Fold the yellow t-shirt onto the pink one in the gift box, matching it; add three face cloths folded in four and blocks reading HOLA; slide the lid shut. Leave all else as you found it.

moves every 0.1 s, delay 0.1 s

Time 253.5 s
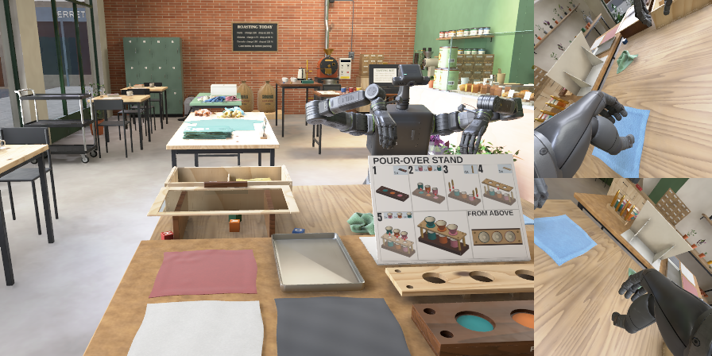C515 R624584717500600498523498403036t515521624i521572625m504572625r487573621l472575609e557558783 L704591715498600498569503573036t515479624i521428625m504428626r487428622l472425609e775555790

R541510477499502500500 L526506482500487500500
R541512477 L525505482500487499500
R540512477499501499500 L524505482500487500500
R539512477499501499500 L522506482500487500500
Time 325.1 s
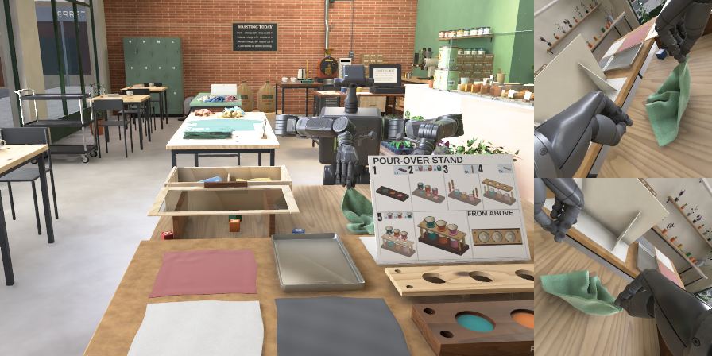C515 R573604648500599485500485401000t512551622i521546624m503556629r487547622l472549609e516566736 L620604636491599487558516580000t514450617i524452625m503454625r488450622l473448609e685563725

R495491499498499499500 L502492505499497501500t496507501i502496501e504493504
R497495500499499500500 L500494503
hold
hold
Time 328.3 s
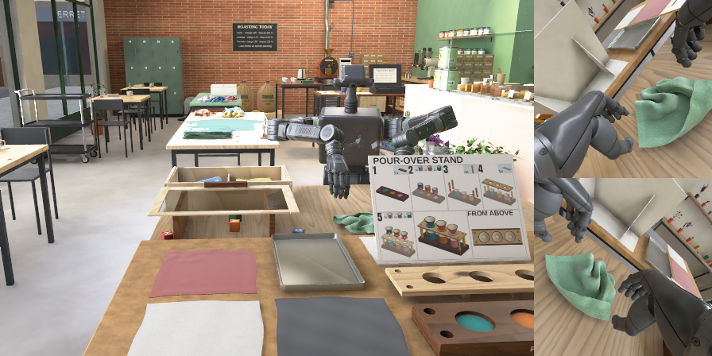C515 R565617653501600495511495401044t513517624i522576626m504576626r487576622l473578609e508572738 L610618641498600495528506596043t513482622i523424630m504425626r487425622l472423609e673557723

R496522503501499500500t501501500i499500499 L494523504501494499500t501499501
R497523503i499500500 L495523503500496500500t501499501i499501498
R498524503i499499500 L497524503500497500500i499503498
R499524503t501500501 L497523503500498500500t501499501i499503498
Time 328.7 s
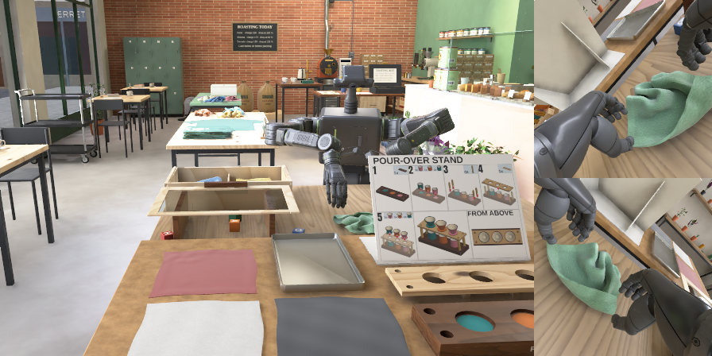C515 R564628654501600496511496401042t514518624i521576626m504575626r487576622l473578609e507577738 L608629642499600496521504598041t514481624i522425626m504425626r487425622l472423609e670561721

R499523502 L498521502500498500500i499501499
R499519501 L499518502m500501500e493508496
R499515501 L500513501
R500509501 L500508502
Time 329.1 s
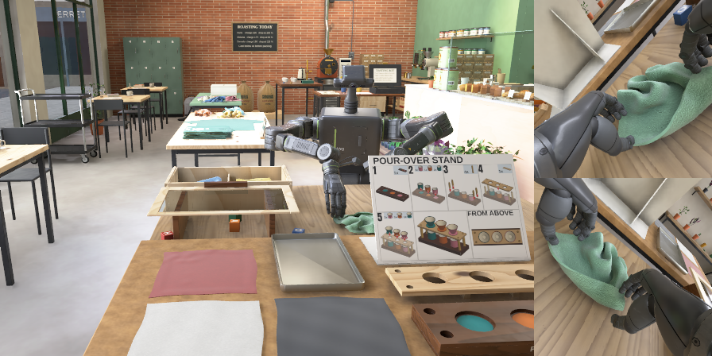C515 R563635654501600496511496401042t515518625i521575626m504575626r487576622l473578609e506581739 L607636642499600496520504598040t514481624i521426626m504426625r487425622l472423609e669563720

L500504501
hold
hold
hold
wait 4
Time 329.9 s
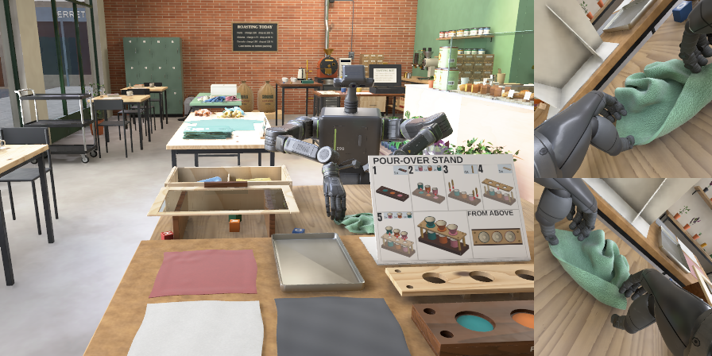C515 R564636654501600496511496401042t515518625i521575626m504575626r487576622l473578609e507581738 L607637642499600496520504598040t514481624i521426626m504426625r487425622l472423609e669564719

R501499501
R501501501 L500500501
R500502501 L500502501
R499504501 L500503501
R499504501 L500503501
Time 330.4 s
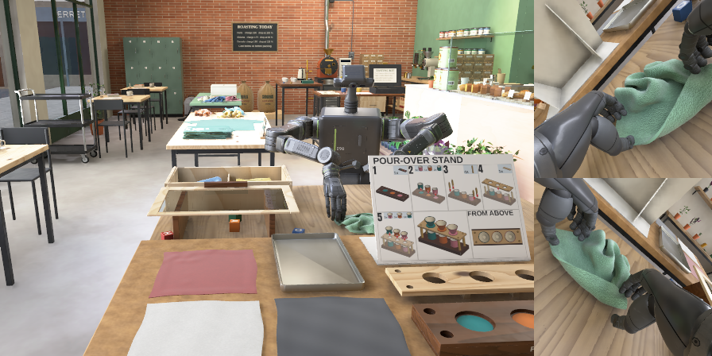C515 R564637654501600496512496401042t515518625i521575626m504575626r487576622l473578609e507582738 L607637642499600496520504598040t514481624i521426626m504426625r487425622l472423609e669565719

R500504501 L500503501t501500500
R500504501 L500503501
L500504501
hold
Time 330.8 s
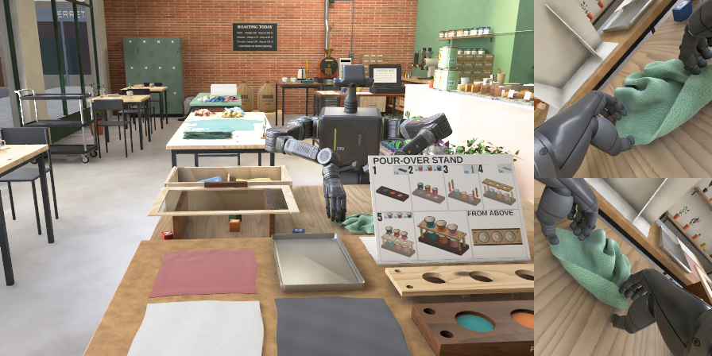C515 R564638654501600495511495401042t515518625i521575626m504575625r487576622l473578609e507582738 L607637642499600495520505598040t514481624i521426626m504426625r487425622l472423609e668565719

hold
Rt500505500i500495500m500495500r500495500l500496500 Lt501496500i500505500m500505500r500505500l500504500
Rt500506500i500494500r500494500 Lt501495500
Rt500506500m500495500r500494500l500496500 Li500506500m500505500r500505500l500504500
Rt500506500i500494500m500495500r500494500l500496500 Li500506500m500506500r500506500l500505500
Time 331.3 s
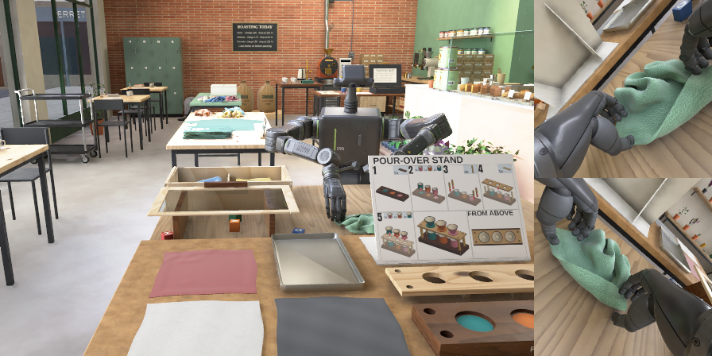C515 R564638653501600495511495401032t515524625i521571626m504571625r487570622l472574609e507583738 L607637642499600496520504598033t515479624i521430626m504431626r487430622l472427609e668565719

Rt500506500i500493500m500495500r500494500l500495500 Lt500496500i500506500r500505500
Rt500505500m500495500r500494500l500495500 Lt500496500i500506500m500506500r500506500l500505500
Rt500506500i500493500m500494500r500494500l500495500 L500503502t500495500i500506500m500506500r500506500l500505500
R500504502t500505500i500492500m500494500r500494500l500495500 Lt500495500i500507500m500506500r500506500l500506500
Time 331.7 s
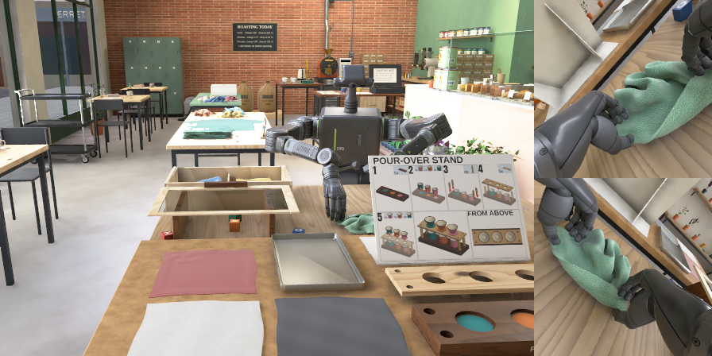C515 R564637653501600495511495401023t515529625i521567626m504566626r487563622l472568609e507582738 L607637642499600496520504598026t514477624i521436626m504437626r487437622l472432610e668565719

Rt500506499i500492499m500494499r500494500l500495500 Lt501494500i500507500m500506500r500506500l500506500
Rt500506500i500497499m500494500r500494499l500494500 Lt501494500i500507500m500506500r500506500l500506500
Rt500505500m500494500r500494499l500494500 Lt501494500i500507500m500506500r500506500l500506500
Rt500505500m500495500r500494500l500494500 Lt501493500i500508500m500506500r500506500l501506500
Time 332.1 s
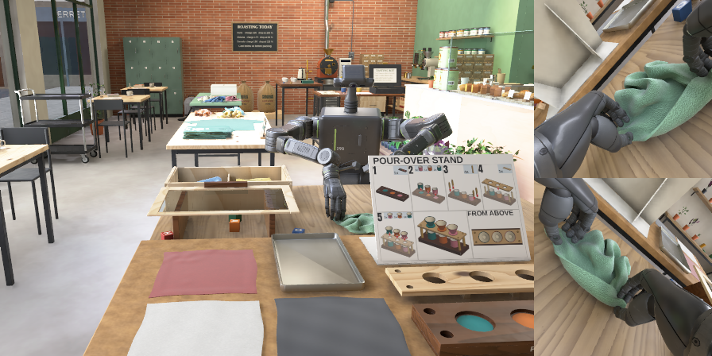C515 R564637653501600495511495401011t516535625i521563625m504560626r487555621l472561609e507582738 L607637642499600496520504598012t515472625i521445626m504445626r487445622l472441610e668565719

Rt499506499m500494499r500495500l500494500 Lt500493500i500508499m500506500r500506500l501506500
Rt499507499m500498499r500495500l500494500 Lt500493500i500508498m500506500r500506500l500506500
Rr500495500l500494500 Lt500493499m500506499r500506499l500506500
Rt500505500l501494500 L501504501t500492499l500506500
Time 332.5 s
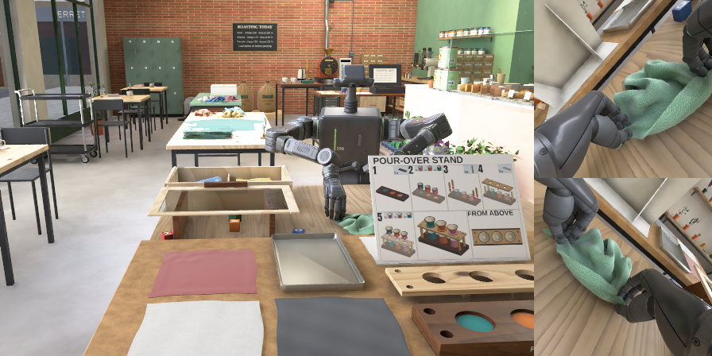C515 R564638653501600495511495401005t515540625i521562625m504558625r487549622l472553610e507582738 L607637643499600496520504598002t515468625i521451625m503451626r487452622l472448610e668565719

R499504502t500506500l501495500 Lt501483495i499508497m501505497
Lt504468487i498516493m502509495
Rt500506499m500499500r500501500l500499500 Lt506455475i497524487m502514492
Rt501515494i499492498m501495498r500507500l500507500
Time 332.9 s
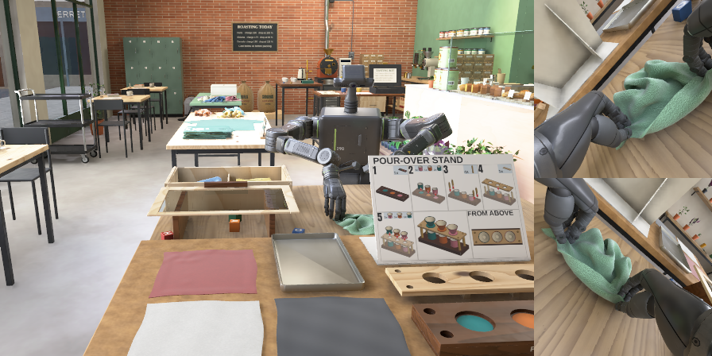C515 R564637654501600495512495401004t515542626i521563625m504559626r487548622l473549610e507583738 L607637643499600496520504598000t515466625i521452625m505451626r487453621l472451610e668565719

Rt503532485i499482494m501489496r500505500l500505500 L500503501
Rt506545473i499475490m501485493
Rt506544474 L500504501
Lt506457476i497525487
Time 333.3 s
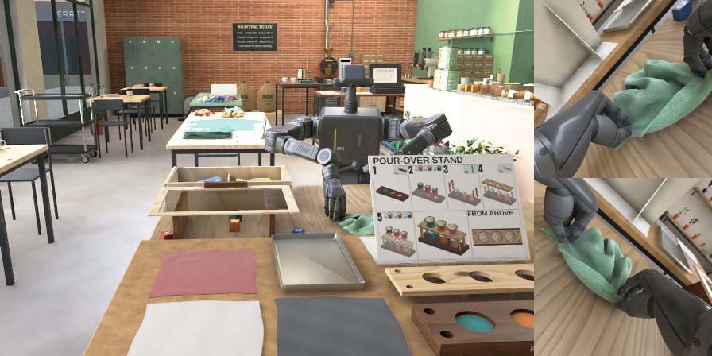C515 R564638654501600495511495401000t517548624i530558624m504557625r487553622l473555610e507583738 L607638642499600495520505598000t515465624i521451625m504451626r487453621l472451610e668565719

Ri491481492
hold
Rt505538476 Lm501515492
R499504501i496479491
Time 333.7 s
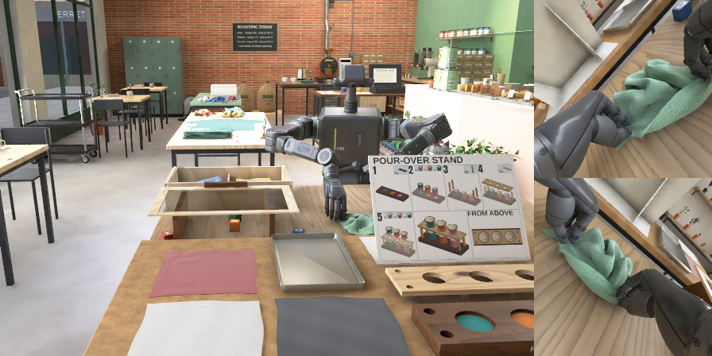C515 R564638654501600495512495401000t513550623i523560625m503556624r487553622l473555610e507583738 L607638642499600495520505598000t515465624i521452625m504451626r487453621l472451610e668565719

hold
Ri495479491
Ri490483492
hold
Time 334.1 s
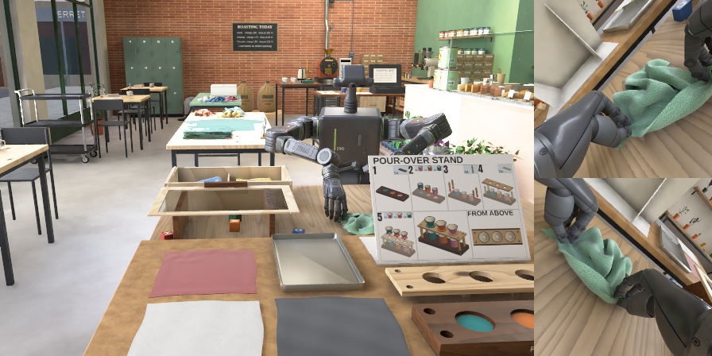C515 R564638654501600495512495401000t514550623i525559625m503557625r487553622l473555610e507583738 L607638642499600495520505598000t515465624i521452625m505451626r487453621l472451610e668565719

R498505501i495480491
Rt507536477m502487495
R498504501
hold
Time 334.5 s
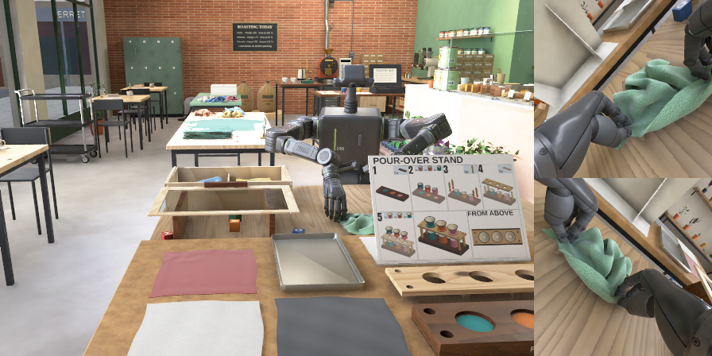C515 R564638654501600495511495401000t516550623i529558625m504557625r487553622l473555610e507583738 L607638642499600495520505598000t515465624i521452625m505451626r487453621l472451610e668565719

hold
Ri491481492
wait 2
Ri497478491
hold
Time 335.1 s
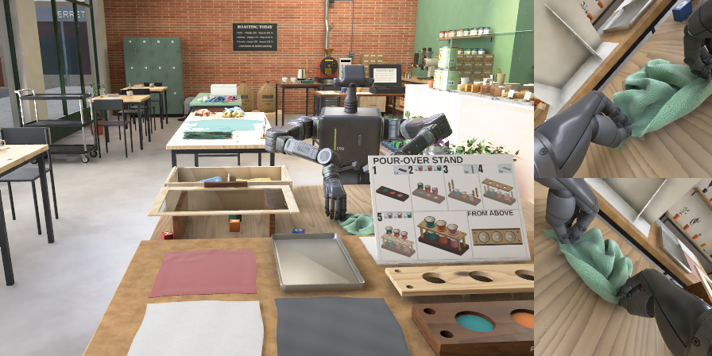C515 R564638654501600495512495401000t514550623i524561625m503557625r487553622l473555610e507583738 L607638642499600495520505598000t515465624i521452625m505451626r487453621l472451610e668565719

Ri496478490
Ri491480491
hold
Ri496478490
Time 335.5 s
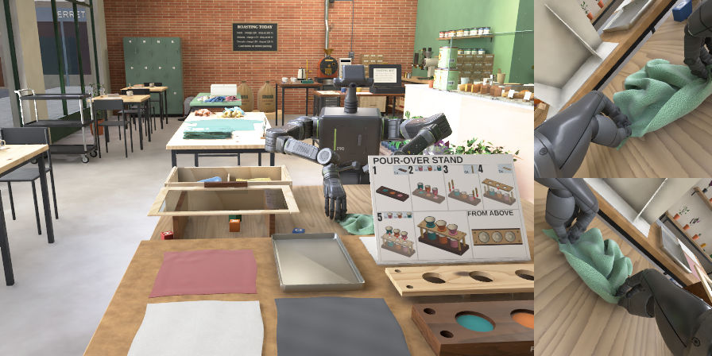C515 R564638654501600495512495401000t514551623i525560625m503557625r487553622l473555610e507583738 L607638642499600495520505598000t515465624i521452625m505451626r487453621l472451610e668565719

hold
hold
hold
hold
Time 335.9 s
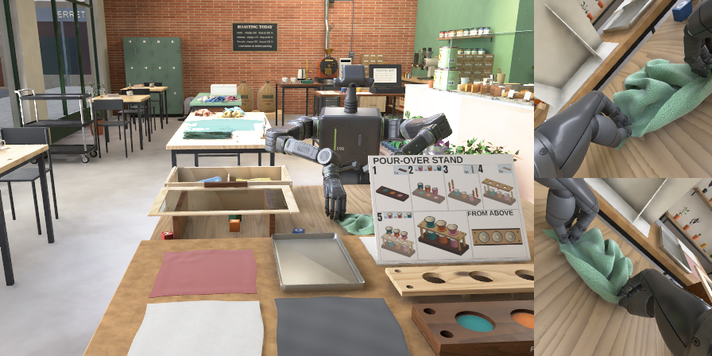C515 R564638654501600495512495401000t513551623i521561625m502557625r487553622l473555610e507583738 L607638642499600495520505598000t515465624i521451625m505451626r487453621l472451610e668565719

R498501501 L501499501
R499496501 L501495501
R499489501 L501488501
R500482501 L500481502
R500477502 L500476502
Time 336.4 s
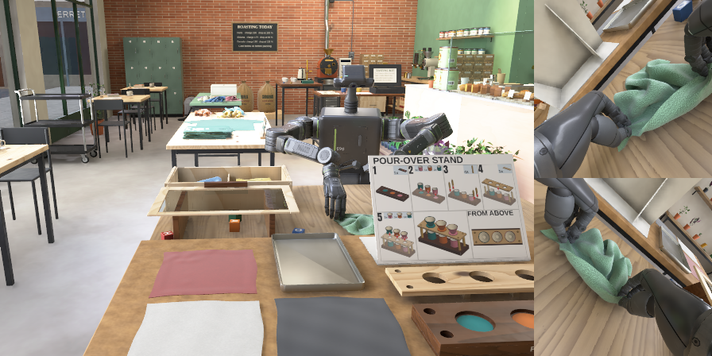C515 R564636653501600496511496401000t513551623i521561625m502557625r487553622l473555610e507581738 L607635642499600496520504598000t515465624i521451625m505451626r487453621l472451610e669563720

R501475502 L501475502
R500475501 L501475502
R501476500 L501476501499499501500e500488503
R501476499499499500500 L501476501
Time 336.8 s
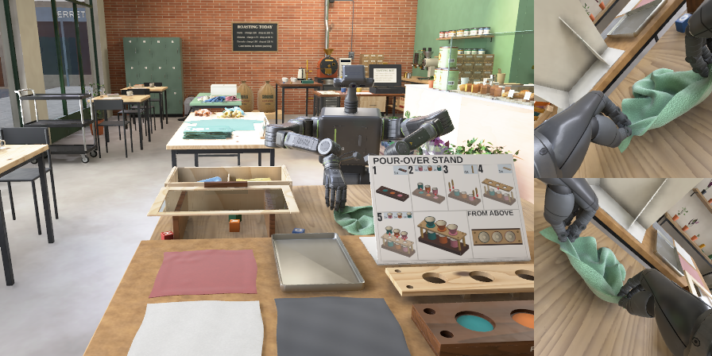C515 R564626653501600496511496401000t513551623i521561625m502557625r487553622l473555610e507576738 L608626642499600496520504598000t515465624i521451625m505451626r487453621l472451610e671559721

R502476500498499500500 L502476501498500500500
R502475499 L502475502498501500500
R502476499497499500500 L503475501497501500500
R502476498497499500500 L503476501497501501500
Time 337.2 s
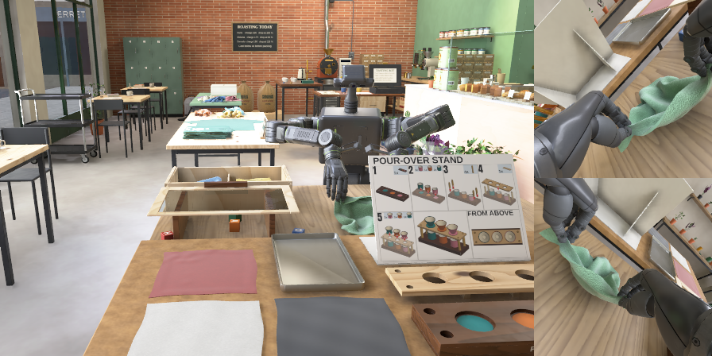C515 R565616653501600493513493401000t513551623i521561625m502557625r487553622l473555610e507572739 L609615642499600492520508598000t515465624i521451625m505451626r487453621l472451610e673555723

R502476498496499500500 L503476501497501501500
R503475498496499499500 L503476502496501501500
R503476498496499499500 L504477502496501501500e506492505
R502477498496499499500 L504476501496501501500e505490506
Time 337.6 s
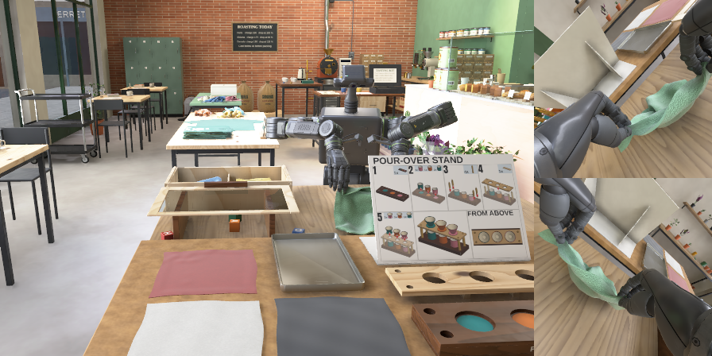C515 R566608651501599489514489402000t513551623i521561625m502557625r487553622l473555610e508568739 L610607642497599488521512597000t515465624i521451625m505450626r487453621l472451610e676552725

R502476498495499499500 L503476501496501501500
R502477497495499499500 L503476501496501501500
R502476497496499500500 L503476501496501501500
R502477496496498500500 L504477501496501501500
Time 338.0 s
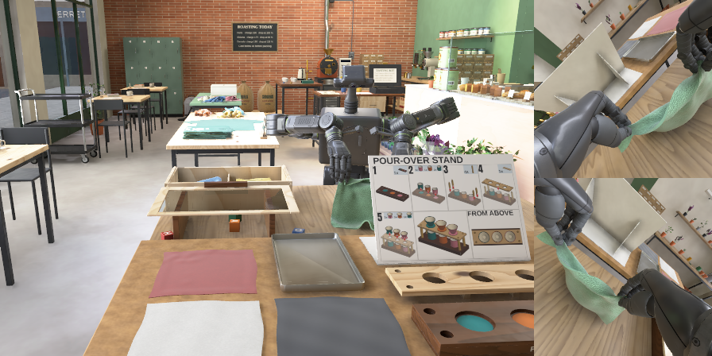C515 R567598649503598482515482403000t513551623i520561625m502557625r487553622l473555610e508565739 L611597642496598482522518596000t515465624i521451625m505450626r487453621l472451610e678548728

R503476496495498499500 L504477501495502501500
R502478496495498499500 L503477501495502501500
R502476495495498499500 L503476500495501501500
R502476494495498499500 L503477500495501501500e503493505
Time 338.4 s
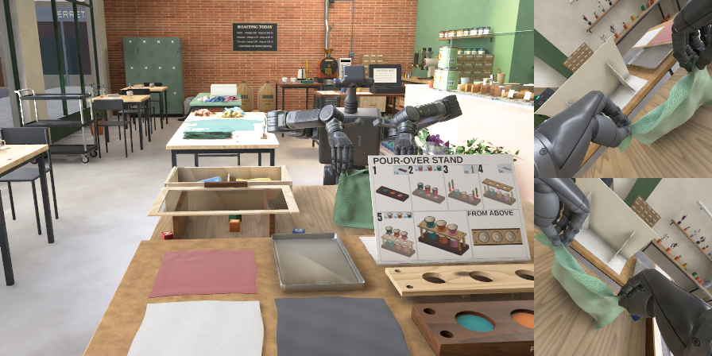C515 R568590647504597477517477404000t513551623i520562625m502557625r487553622l473555610e509562740 L613589642494597477524524594000t515464624i521451625m505450626r487453621l472451610e681546730

R502477494495499499500 L503477500495501502500e504492506
R502478494494499499500 L503477500495501502500
R502478493494498499500 L504478500495501502500
R502480494494498499500 L503479500495501501500
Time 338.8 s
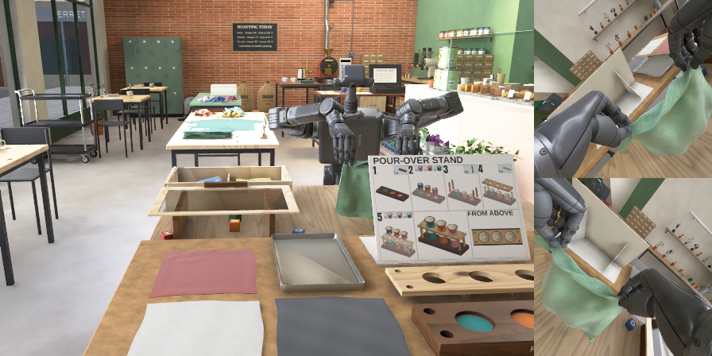C515 R569580644506595470519469407000t513551623i520562625m502557625r487553622l473555610e511560740 L614580641491595470525532592000t515464624i521451625m505450626r487453621l472451610e683544732

R501482494495498499500 L503482500495501501500
R501486496496499499500 L501486500496501501500
R500490498497499499500 L501490501497501501500
R500494500 L500494501
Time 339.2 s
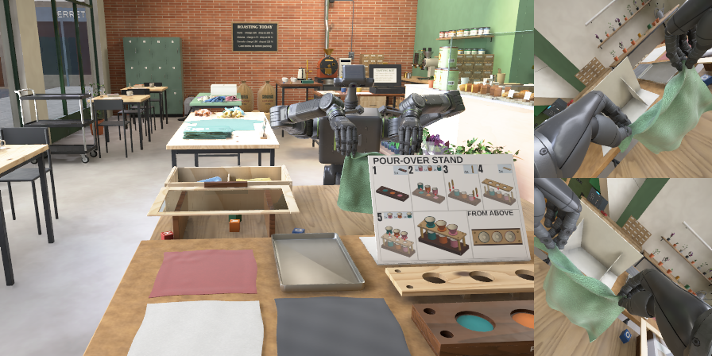C515 R570575641508593465521464409000t513551623i520562625m502557625r487553622l473555610e512558740 L615574640490593465526537589000t515464624i521451625m505450626r487453621l472451610e685543733

hold
hold
R499499501
hold
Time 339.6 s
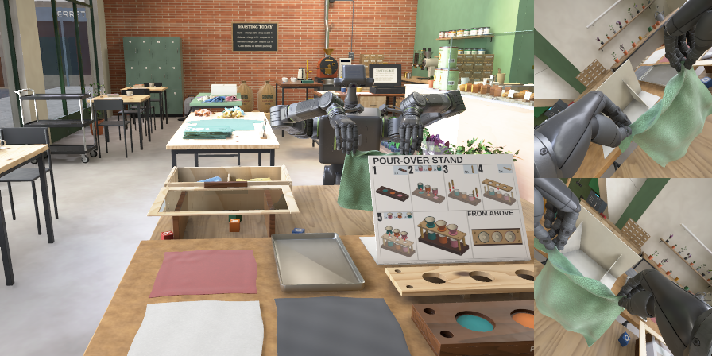C515 R570574641508593464521463409000t513551623i520562625m502557625r487553622l473555610e512558740 L615574640489593464526537589000t515464624i521451625m505450626r487453621l472451610e685543734

hold
hold
hold
hold
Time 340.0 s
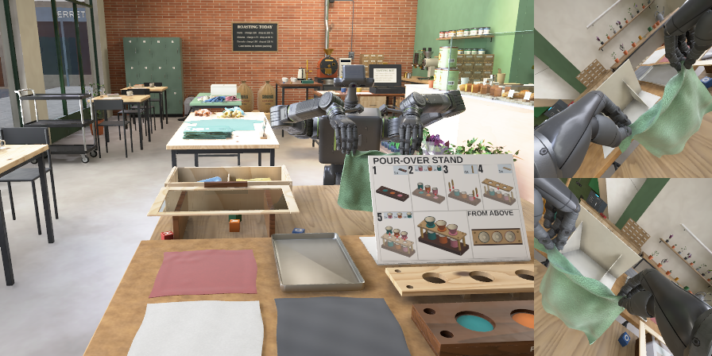C515 R570574641508593464521464409000t513551623i520562625m502557625r487553622l473555610e512558740 L615574640489593464526537589000t515464624i521451625m505450626r487453621l472451610e685543734

hold
hold
hold
hold
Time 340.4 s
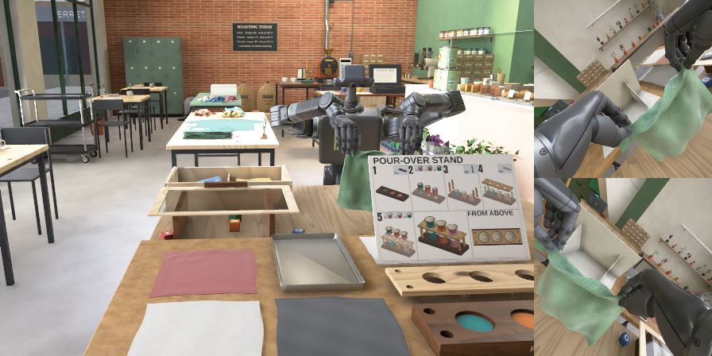C515 R570574641508593464521464409000t513551623i520562625m502557625r487553622l473555610e512558740 L615574640489593464526537589000t515464624i521451625m505450626r487453621l472451610e685543734

hold
hold
hold
hold
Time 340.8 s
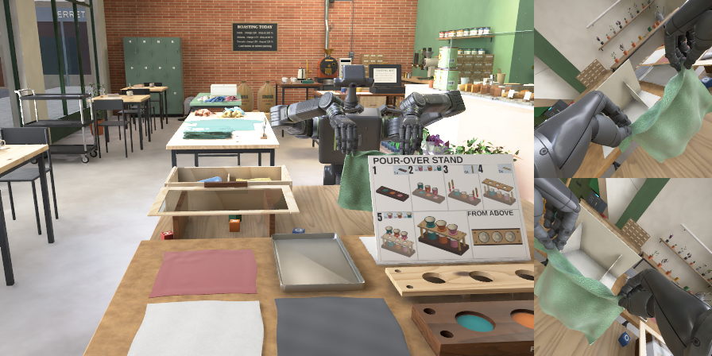C515 R570574641508593464521464409000t513551623i520562625m502557625r487553622l473555610e512558740 L615574640489593464526537589000t515464624i521451625m505450626r487453621l472451610e685543734

hold
hold
hold
hold
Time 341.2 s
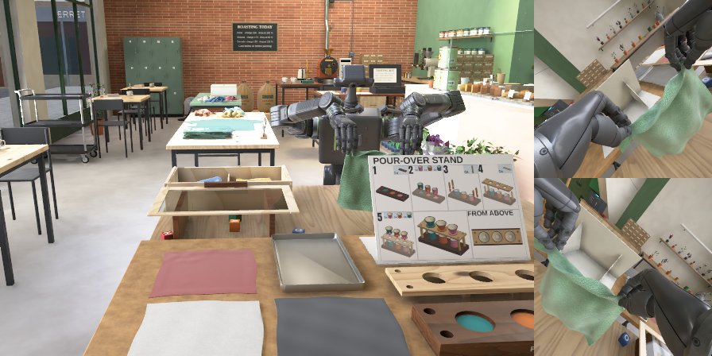C515 R570574641508593464521464409000t513551623i520562625m502557625r487553622l473555610e512558740 L615574640489593464526537589000t515464624i521451625m505450626r487453621l472451610e685543734

hold
hold
hold
hold
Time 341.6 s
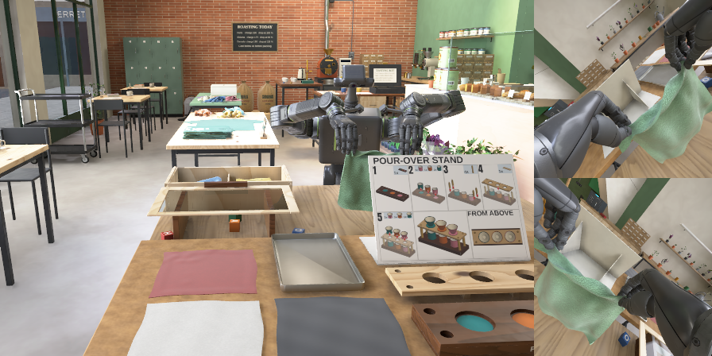C515 R570574641508593464521464409000t513551623i520562625m502557625r487553622l473555610e512558740 L615574640489593464526537589000t515464624i521451625m505450626r487453621l472451610e685543734

hold
hold
hold
hold
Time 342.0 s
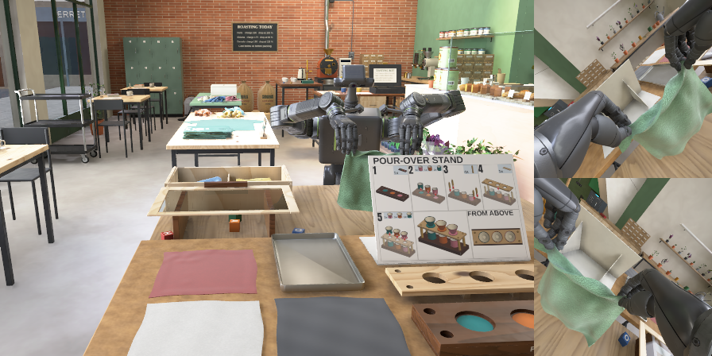C515 R570574641508593464521464409000t513551623i520562625m502557625r487553622l473555610e512558740 L615574640489593464526537589000t515464624i521451625m505450626r487453621l472451610e685543734

hold
hold
hold
hold
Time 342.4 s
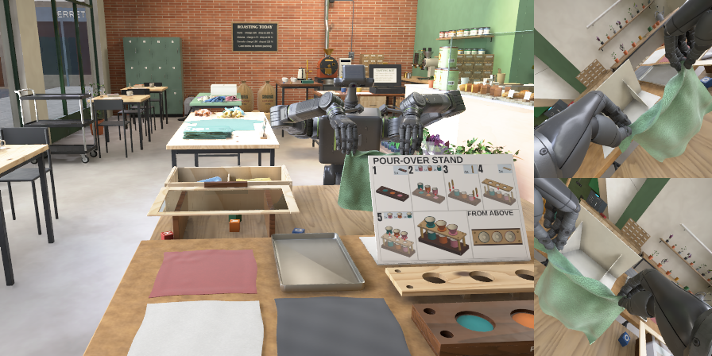C515 R570574641508593464521464409000t513551623i520562625m502557625r487553622l473555610e512558740 L615574640489593464526537589000t515464624i521451625m505450626r487453621l472451610e685543734

hold
hold
hold
R499501496499501501500 L500501496499499498500
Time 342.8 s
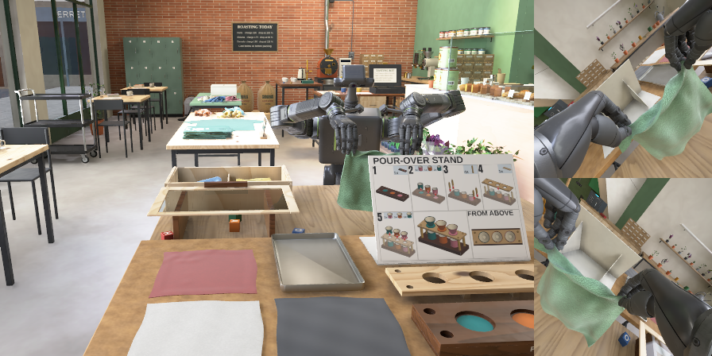C515 R570574641508593464521464409000t513551623i520562625m502557625r487553622l473555610e512558740 L615574640489593464526537589000t515464624i521451625m505450626r487453621l472451610e685543734

R499505491497502502500 L501504491497498497500
R499510487495503503500 L501510487495496495500
R498513486495503503500 L501513487495496495500
R498515488495502503500 L501516489495496495500
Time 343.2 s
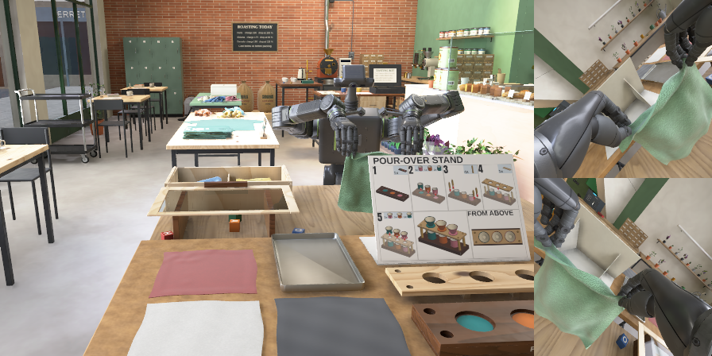C515 R570578636504591460519460410000t513551623i520562625m502557625r487553622l473555610e515560738 L616577635496591460524540588000t515464624i521451625m505450627r487453621l472451610e682544731

R497516493496502502500 L501517493496497496500e493504495
R499518500 L500519501e497503497
R499519507 L500519508
R499518513 L501517513
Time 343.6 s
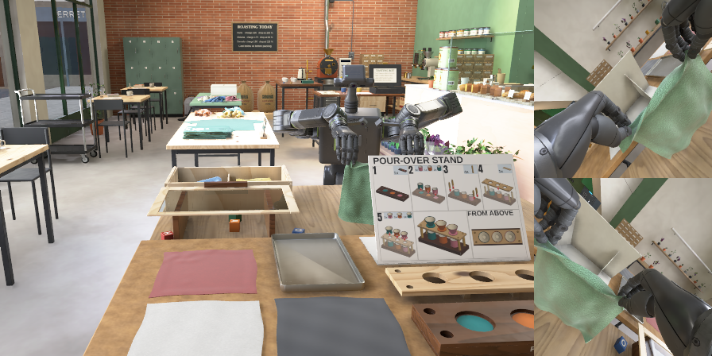C515 R569584634501590457518457411000t513551623i520562625m502557625r487553622l473555610e514563738 L617584634500590456524542588000t515464624i521451625m505450627r487453621l472451610e681545730

R499515517501500500500 L500516517501500500500
R499512520503500501500 L500512520503500500500
R499510522504500501500 L500510522505500500500
R499510523505500500500 L500509523505499500500
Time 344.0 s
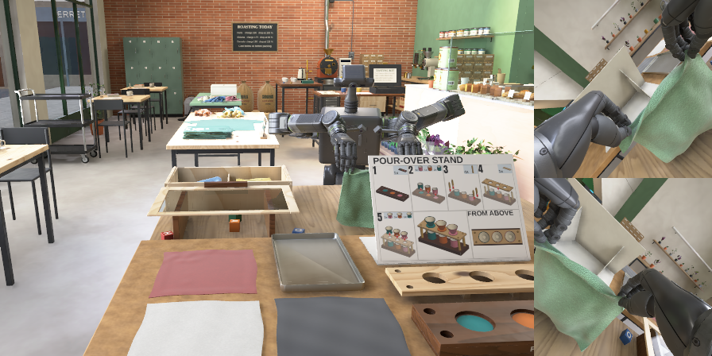C515 R569591642501591459519460410000t513551623i520562625m502557625r487553622l473555610e508565739 L617591641500591459524539589000t515464624i521451625m505450627r487453621l472451610e685547732

R499510523504500500500 L499510523504500500500
R499511522504500500500 L499511522503500500500e506499504
R499512521503500500500 L500511520503500500500
R499513520503500500500 L500512520503500499500
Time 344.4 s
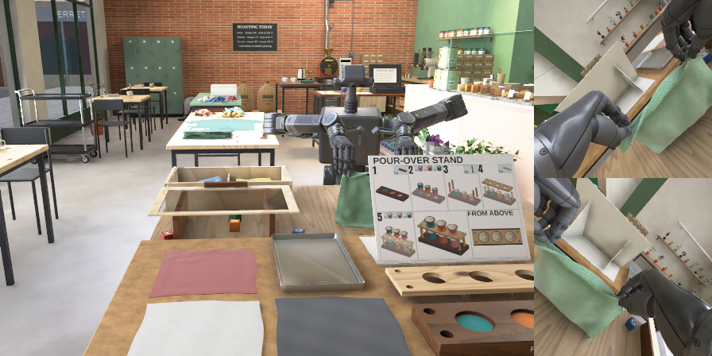C515 R569595649501593464519464409000t513551623i520562625m502557625r487553622l473555610e503566741 L617595649500593463523536590000t515464624i521451625m505450627r487453621l472451610e688546733

R499513520503500500500 L500512520503500500500
R499513520 L499513520503500500500
R500513520502500500500 L500514520
R500514520502500500500 L500514520502500500500
